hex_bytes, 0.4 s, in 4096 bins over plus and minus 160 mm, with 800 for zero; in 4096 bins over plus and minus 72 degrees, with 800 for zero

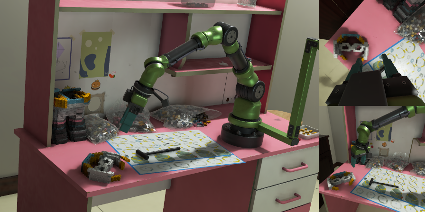R -43 613 1665, -34 94 -2, -5 0 100, 60. Camera 744, 4 31 95, 99 -12 0

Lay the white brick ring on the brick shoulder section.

done
